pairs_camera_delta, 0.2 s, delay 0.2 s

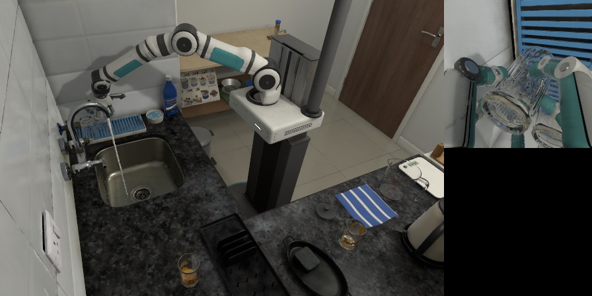R -599 -181 1456, -35 42 84, -54 64 -55, 57, tips 0 -34 145, 36 -13 145, 21 33 145, -21 29 145, -38 -13 144. Base. Camera 1804, 5 -75 -66

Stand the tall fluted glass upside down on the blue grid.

position x=+0 y=+7 z=+5 rotation rx=+0.4 ry=-0.1 rz=+0.2 grip=-15 thumb thumb_x=+0 thumb_y=+27 thumb_z=-14 index index_x=-29 index_y=+22 index_z=-18 middle middle_x=-12 middle_y=-34 middle_z=-17 ring ring_x=+17 ring_y=-36 ring_z=-23 little little_x=+23 little_y=+9 little_z=-9 | base forward=+0 left=+0 turn_left=+0.0
